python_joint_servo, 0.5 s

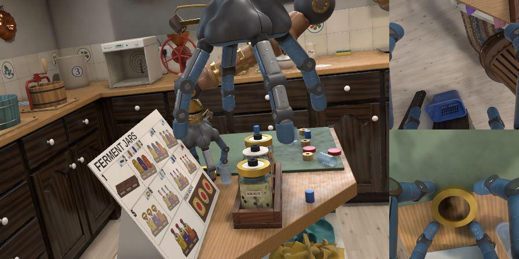R joints 12 27 -1 44 -9 -73 -104, 669 -411 29, -7 -15 -99, -11 98 -15, 90, tips 0 -55 179, 55 0 178, 0 55 179, -55 0 179. L joints -12 27 10 89 -5 -116 90, 712 192 345, 0 0 -100, 0 -100 0, 195, tips 0 110 179, 110 0 179, 0 -110 179, -110 0 179. Torso joints 689. Base. Camera 912 736 491, -19 -94 -26, -96 24 -14
right.servo_j([0.217, 0.471, -0.023, 0.762, -0.162, -1.266, -1.819])
right.gripper.move(0.090)
right.move_thumb(0.000, -0.055, 0.179)
right.move_index(0.055, 0.000, 0.178)
right.move_middle(0.000, 0.055, 0.179)
right.move_ring(-0.055, 0.000, 0.179)
left.servo_j([-0.208, 0.472, 0.180, 1.558, -0.092, -2.020, 1.578])
left.gripper.move(0.195)
left.move_thumb(0.000, 0.110, 0.179)
left.move_index(0.110, 0.000, 0.179)
left.move_middle(0.000, -0.110, 0.179)
left.move_ring(-0.110, 0.000, 0.179)
torso.move(0.689)
base.move(0.000, 0.000, 0.000)

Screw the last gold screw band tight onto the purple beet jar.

right.servo_j([0.218, 0.470, -0.023, 0.762, -0.162, -1.264, -1.820])
right.gripper.move(0.080)
right.move_thumb(0.000, -0.049, 0.179)
right.move_index(0.050, 0.000, 0.178)
right.move_middle(0.000, 0.049, 0.179)
right.move_ring(-0.048, 0.000, 0.179)
